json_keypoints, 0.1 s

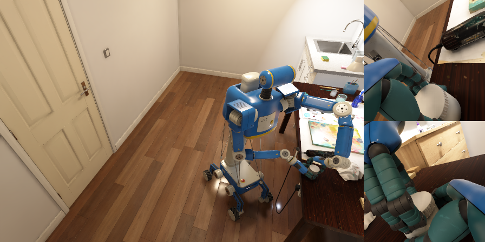R 485 176 25, 44 81 -39, 88 -48 0, 56, tips 17 11 125, 21 81 125, 4 83 125. L 483 173 67, -1 0 -100, 100 -3 -1, 57, tips 14 -10 124, 21 -82 126, 4 -82 125. Base. Camera 894 -1024 1272, -69 32 -65, 44 90 -2
{"right": {"points": [432.2, 79.0, 72.3, 451.9, 193.8, 24.8, 518.3, 157.5, 25.0], "thumb": [16.7, 11.3, 124.5], "index": [21.4, 81.3, 125.2], "middle": [4.0, 82.6, 124.7]}, "left": {"points": [484.0, 173.5, 186.6, 521.6, 172.1, 66.3, 444.3, 174.8, 66.9], "thumb": [13.8, -9.8, 124.4], "index": [21.2, -82.5, 125.5], "middle": [3.7, -82.0, 125.1]}, "base": [0.0, 0.0, 0.000]}

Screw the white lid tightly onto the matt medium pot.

{"right": {"points": [432.9, 78.5, 72.0, 449.3, 194.7, 24.6, 520.1, 157.0, 24.7], "thumb": [16.7, 8.2, 124.5], "index": [21.4, 84.9, 125.1], "middle": [4.1, 85.7, 124.7]}, "left": {"points": [484.1, 173.4, 186.2, 524.6, 171.5, 66.0, 442.2, 175.1, 66.5], "thumb": [13.9, -5.8, 124.4], "index": [21.2, -85.6, 125.6], "middle": [3.6, -85.1, 125.1]}, "base": [0.0, 0.1, 0.000]}
